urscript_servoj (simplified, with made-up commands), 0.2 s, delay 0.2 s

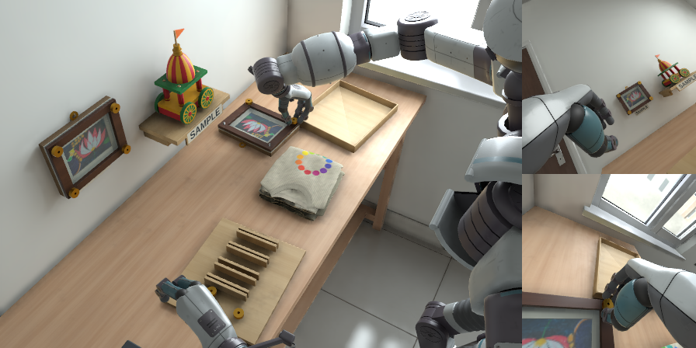R joints 92 41 -88 81 63 -111 158, 733 -358 54, 2 0 -100, -47 -88 -1, 16, tips 21 39 152, 33 76 154, 8 74 153. L joints 122 112 -129 129 -81 -20 150, 534 472 247, 75 -15 -64, -63 13 -77, 24, tips 21 -35 153, 30 -80 155, 6 -80 155. Torso joints 489. Base. Camera 115 820 1112, 38 -60 -71, -85 -53 -1
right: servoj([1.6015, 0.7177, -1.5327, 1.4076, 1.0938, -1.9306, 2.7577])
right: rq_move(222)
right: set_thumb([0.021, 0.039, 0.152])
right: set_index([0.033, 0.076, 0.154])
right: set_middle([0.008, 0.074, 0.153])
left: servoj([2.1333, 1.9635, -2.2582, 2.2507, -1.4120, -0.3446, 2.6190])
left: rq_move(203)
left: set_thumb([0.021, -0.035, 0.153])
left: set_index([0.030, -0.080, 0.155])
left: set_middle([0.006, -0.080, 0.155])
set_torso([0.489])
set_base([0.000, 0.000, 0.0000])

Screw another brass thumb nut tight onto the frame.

right: servoj([1.5978, 0.6704, -1.4993, 1.2777, 1.2368, -1.9876, 2.9658])
right: rq_move(254)
right: set_thumb([0.023, 0.057, 0.147])
right: set_index([0.032, 0.066, 0.151])
right: set_middle([0.008, 0.068, 0.150])
left: servoj([2.1342, 1.9640, -2.2596, 2.2500, -1.4184, -0.3450, 2.6253])
